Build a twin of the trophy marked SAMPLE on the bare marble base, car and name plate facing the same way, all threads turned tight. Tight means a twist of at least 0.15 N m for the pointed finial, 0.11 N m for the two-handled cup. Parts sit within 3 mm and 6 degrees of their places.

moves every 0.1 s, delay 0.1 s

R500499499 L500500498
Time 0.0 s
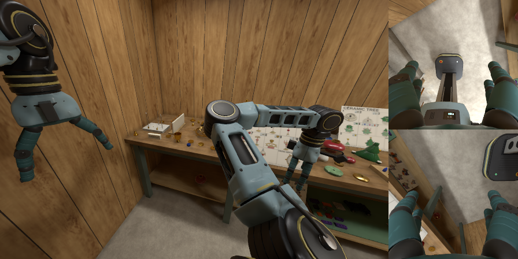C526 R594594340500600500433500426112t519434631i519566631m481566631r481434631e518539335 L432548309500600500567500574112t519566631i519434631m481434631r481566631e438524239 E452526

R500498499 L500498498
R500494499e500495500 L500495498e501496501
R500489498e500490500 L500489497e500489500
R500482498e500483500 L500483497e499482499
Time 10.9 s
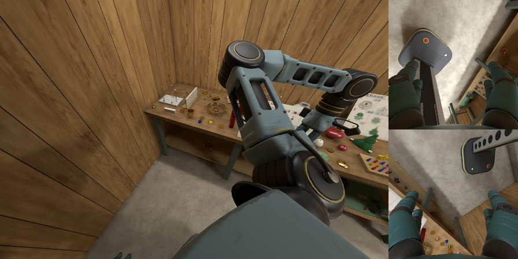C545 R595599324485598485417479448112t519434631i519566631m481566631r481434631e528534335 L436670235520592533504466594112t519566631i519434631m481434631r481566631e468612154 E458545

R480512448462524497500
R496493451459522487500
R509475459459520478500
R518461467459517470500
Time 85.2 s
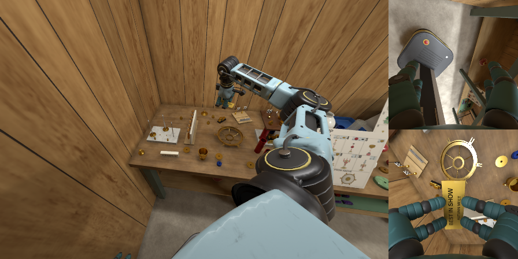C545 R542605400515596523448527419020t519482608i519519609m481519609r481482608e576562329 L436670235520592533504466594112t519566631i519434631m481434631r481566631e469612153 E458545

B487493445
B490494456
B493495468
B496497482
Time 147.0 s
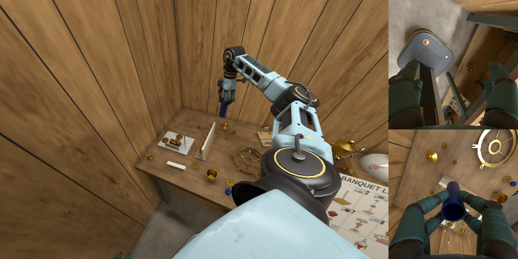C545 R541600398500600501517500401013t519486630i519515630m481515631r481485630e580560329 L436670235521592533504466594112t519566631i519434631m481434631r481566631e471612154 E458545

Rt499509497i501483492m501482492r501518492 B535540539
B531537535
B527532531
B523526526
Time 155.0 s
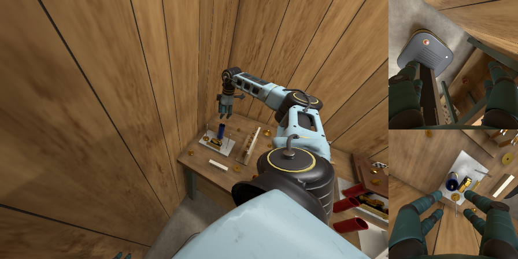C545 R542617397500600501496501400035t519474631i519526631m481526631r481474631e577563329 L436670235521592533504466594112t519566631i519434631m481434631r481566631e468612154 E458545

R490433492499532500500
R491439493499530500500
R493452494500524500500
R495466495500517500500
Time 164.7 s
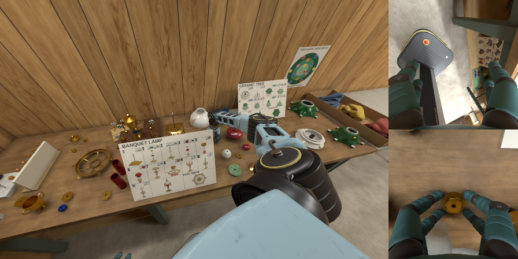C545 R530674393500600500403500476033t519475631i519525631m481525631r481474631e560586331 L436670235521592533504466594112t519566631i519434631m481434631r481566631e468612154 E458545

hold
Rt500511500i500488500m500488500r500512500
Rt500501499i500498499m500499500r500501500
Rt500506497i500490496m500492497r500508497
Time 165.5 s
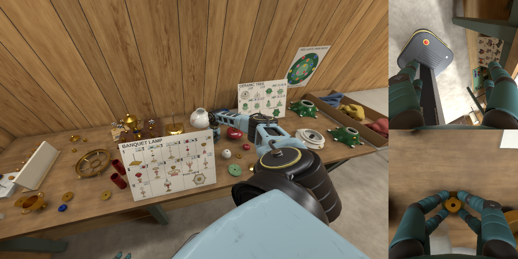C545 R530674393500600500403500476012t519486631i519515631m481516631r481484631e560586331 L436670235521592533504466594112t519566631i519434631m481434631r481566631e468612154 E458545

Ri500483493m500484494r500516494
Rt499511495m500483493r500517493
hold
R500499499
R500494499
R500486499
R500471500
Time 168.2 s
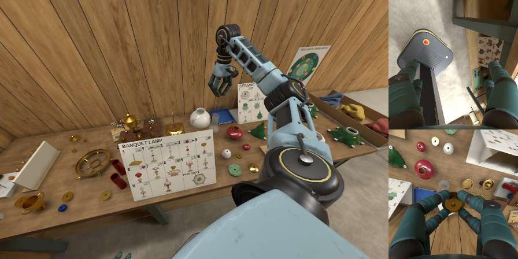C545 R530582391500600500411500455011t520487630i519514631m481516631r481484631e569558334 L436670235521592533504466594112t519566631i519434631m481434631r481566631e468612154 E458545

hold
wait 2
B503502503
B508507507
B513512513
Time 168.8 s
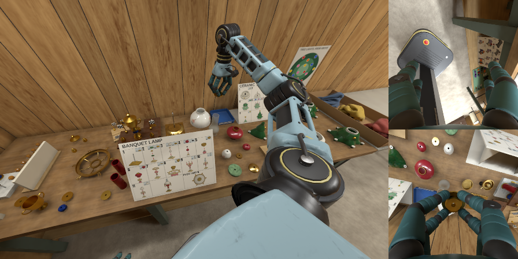C545 R529581391500600500411500455011t520487630i519515631m481517631r481484631e569557334 L436670235520592533504466594112t519566631i519434631m481434631r481566631e468612154 E458545

B518517518
B524522524
B529527529
B534531534
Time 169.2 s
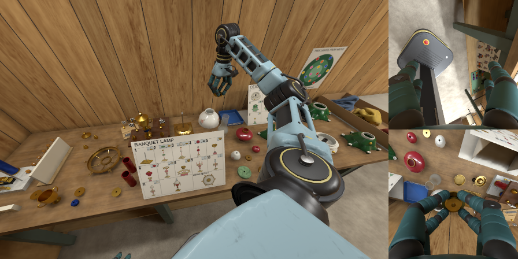C545 R529581391500600500411500455011t520487630i519515631m481517631r481484631e568557334 L435670235520592533504465594112t519566631i519434631m481434631r481566631e467612154 E458545

B538535538
B542538541
B545542545
B547545548
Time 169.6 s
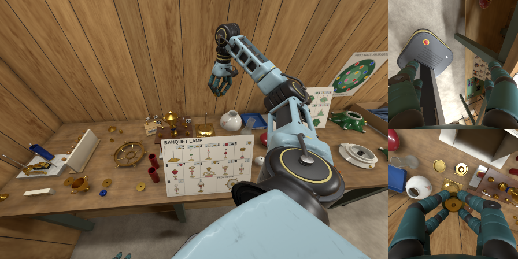C545 R529581391500600500411500455011t520487630i519515631m481517631r481484631e568557334 L436670235520592533504466594112t519566631i519434631m481434631r481566631e467612154 E458545

B550548551
B552550553
B553551555
B554552555
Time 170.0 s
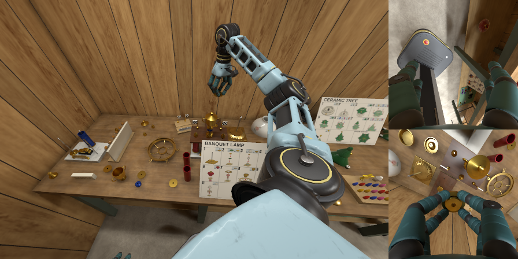C545 R529581391500600500411500455011t520487630i519515631m481517631r481484631e569557334 L436670235520592533504466594112t519566631i519434631m481434631r481566631e468612154 E458545

B555552556
B554552555
B553551555
B552550553
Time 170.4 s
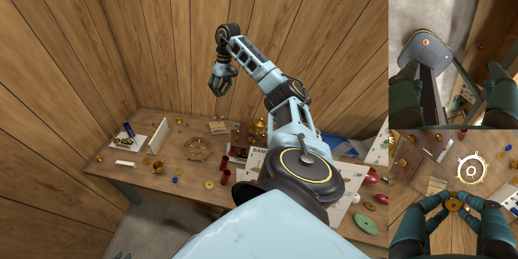C545 R530581391500600500411500455011t520487630i519515631m481517631r481484631e569557333 L436670235521592533504466594112t519566631i519434631m481434631r481566631e468612153 E458545

B551548551
B548546548
B545543546
B542539543
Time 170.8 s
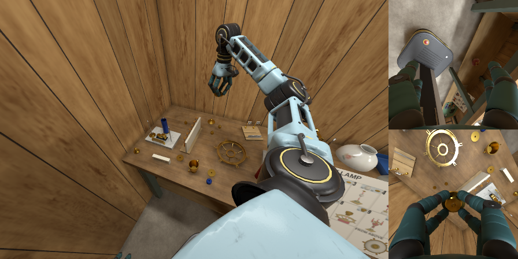C545 R530581391500600500411500455011t520487630i519515631m481517631r481484631e570557333 L436670235521592533504466594112t519566631i519434631m481434631r481566631e469612154 E458545

B538535538
B534532534
B529527529
B525522525
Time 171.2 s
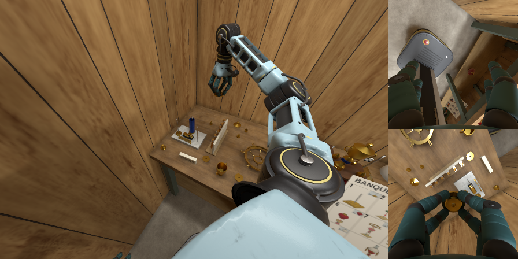C545 R530581391500600500411500455011t520487630i519515631m481517631r481484631e570557333 L437670235521592533504466594112t519566631i519434631m481434631r481566631e469612154 E458545

B519517519
B514513514
B508508508
hold
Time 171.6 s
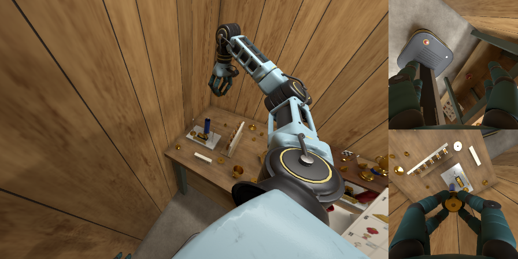C545 R530581391500600500411500455011t520487630i519515631m481517631r481484631e571557333 L437670235521592533504466594112t519566631i519434631m481434631r481566631e469612154 E458545

hold
hold
hold
hold
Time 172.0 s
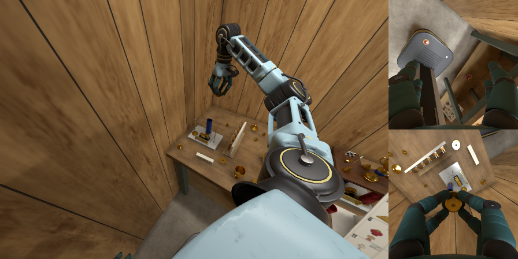C545 R530581391500600500411500455011t520487630i519515631m481517631r481484631e569557334 L436670235520592533504465594112t519566631i519434631m481434631r481566631e468612154 E458545

hold
hold
hold
R501504498
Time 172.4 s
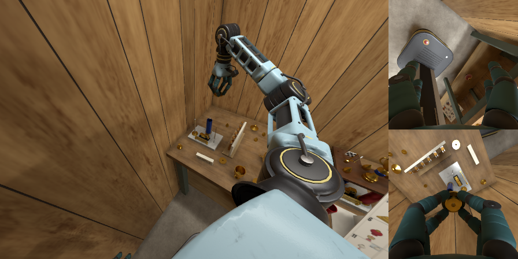C545 R530581391500600500411500455011t520487630i519515631m481517631r481484631e569557334 L436670235521592533504466594112t519566631i519434631m481434631r481566631e468612154 E458545

R500511499
R499524500
R499536500
R500548500
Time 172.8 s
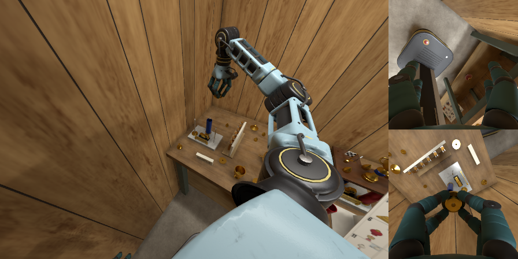C545 R529585392500600500411500455011t520487630i519515631m481517631r481484631e570558333 L436670235521592533504466594112t519566631i519434631m481434631r481566631e468612154 E458545

R501555500
R500559500
R500560501
R500556500
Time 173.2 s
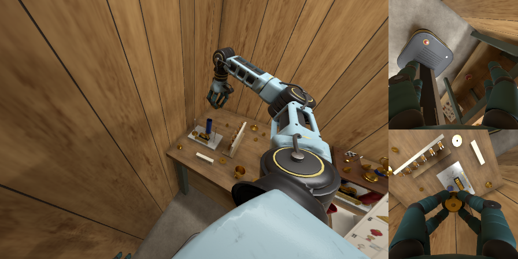C545 R529602392500600500411500455011t520487630i519515631m481517631r481484631e573562331 L436670235521592533504466594112t519566631i519434631m481434631r481566631e468612154 E458545

R500549500
R501538500
R500525499
R500513499
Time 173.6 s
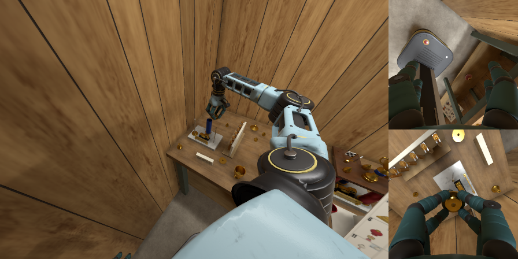C545 R529620393500600500411500455011t520487630i519515631m481517631r481484631e574565331 L436670235521592533504466594112t519566631i519434631m481434631r481566631e468612154 E458545

hold
hold
hold
hold
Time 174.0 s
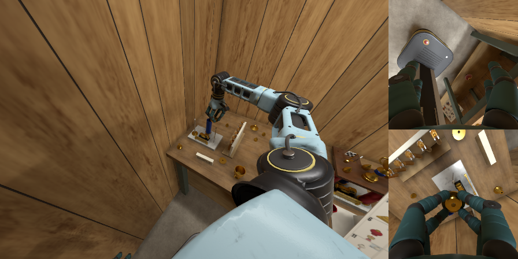C545 R529624393500600500411500455011t520487630i519515631m481517631r481484631e574566331 L436670235521592533504466594112t519566631i519434631m481434631r481566631e468612154 E458545

R502502495
R504505490
R507511484
R509515480
R508517483
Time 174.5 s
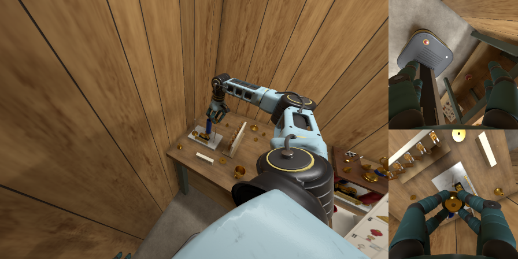C545 R531625391500600500411500455011t520487630i519515631m481517631r481484631e576565329 L436670235521592533504466594112t519566631i519434631m481434631r481566631e468612154 E458545

R505515489
R502509495
hold
hold
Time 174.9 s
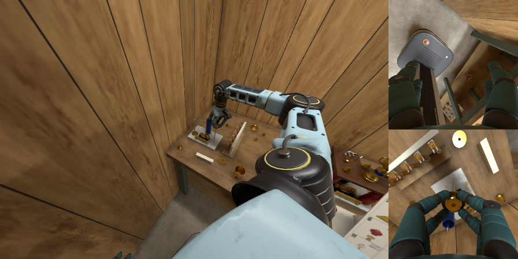C545 R533631387500600500411500455011t520487630i519515631m481517631r481484631e579564327 L436670235520592533504466594112t519566631i519434631m481434631r481566631e468612154 E458545

hold
R500500498
R500501498
R500503498
R499504499
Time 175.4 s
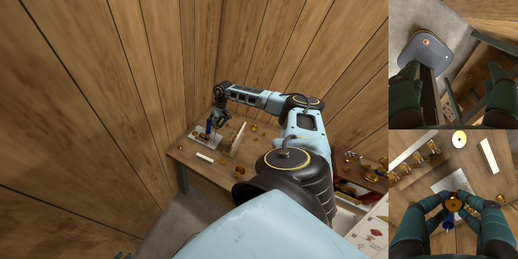C545 R533632387500600500411500455011t520487630i519515631m481517631r481484631e580564327 L436670235521592533504466594112t519566631i519434631m481434631r481566631e468612154 E458545

R499504499
R500505499
R500505498
R500505498
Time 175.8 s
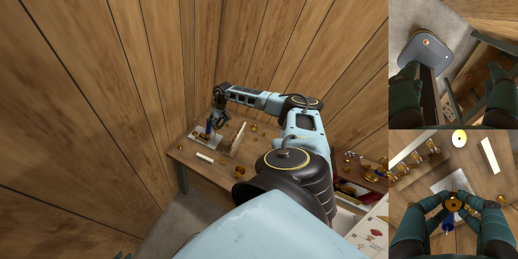C545 R532633387500600500411500455011t520487630i519515631m481517631r481484631e579565327 L436670235521592533504466594112t519566631i519434631m481434631r481566631e468612154 E458545

R500505499
R500505499
R500504499
hold
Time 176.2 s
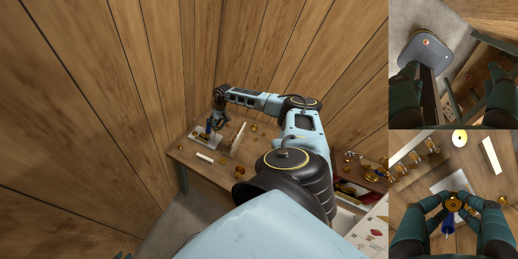C545 R533635387500600500411500455011t520487630i519515631m481517631r481484631e579566328 L436670235521592533504466594112t519566631i519434631m481434631r481566631e468612154 E458545

hold
hold
R500505498
R500513498
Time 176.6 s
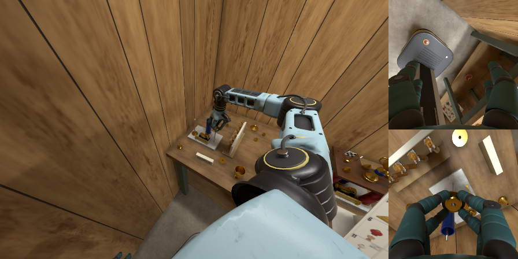C545 R533636387500600500411500455011t520487630i519515631m481517631r481484631e579566328 L436670235521592533504466594112t519566631i519434631m481434631r481566631e468612154 E458545

R500524498
R500532499
R500538499
R500538498
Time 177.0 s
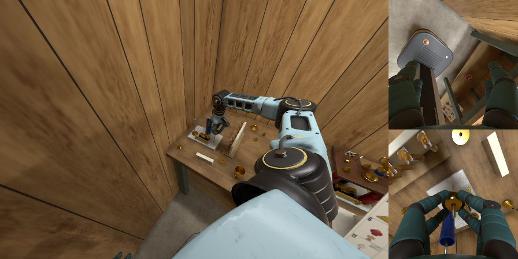C545 R533645387500600500411500455011t520487630i519515631m481517631r481484631e578568328 L436670235520592533504466594112t519566631i519434631m481434631r481566631e468612154 E458545

R500533498
R500524498
R500514498
hold
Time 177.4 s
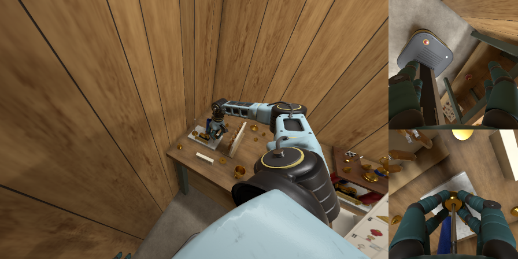C545 R533655387500600500411500455011t520487630i519515631m481517631r481484631e575572329 L436670235521592533504466594112t519566631i519434631m481434631r481566631e468612154 E458545

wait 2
Rt499511496
Rt499505498i500490496m500489496r500510496
Rt499494500i500502499m500501499r500498499
Rt499487501i500511500m500509500r500490500
Rt499485501i500514500m500511500r500489500
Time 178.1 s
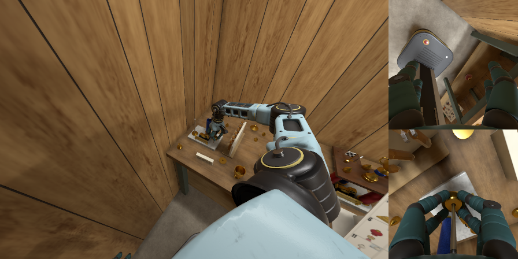C545 R533656386500600500411500455012t519486630i519514631m481516631r481484631e575573329 L436670235521592533504466594112t519566631i519434631m481434631r481566631e468612154 E458545

Rt500491500i500511500
Ri500505500
hold
R499498499
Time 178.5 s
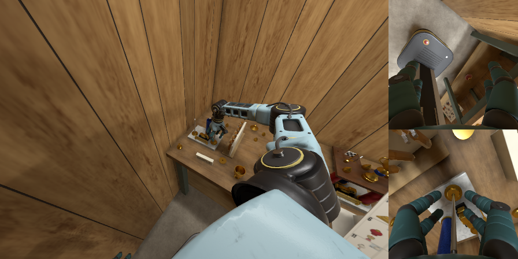C545 R533656386500600500411500455038t519473631i519527631m481527631r481473631e574573329 L436670235521592533504466594112t519566631i519434631m481434631r481566631e468612154 E458545

R500493499
R500486499
R500471499
R500458499
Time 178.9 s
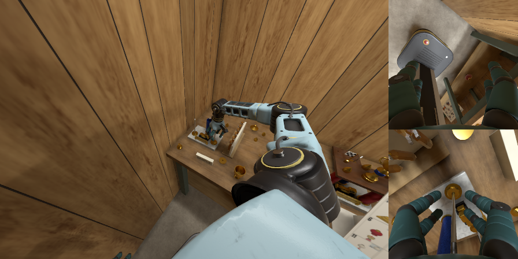C545 R533654387500600500411500455038t519473631i519527631m481527631r481473631e575572329 L436670235521592533504466594112t519566631i519434631m481434631r481566631e468612154 E458545

R501446500
R505441503500502500500
R513446510499506500500
R520456517499510500500
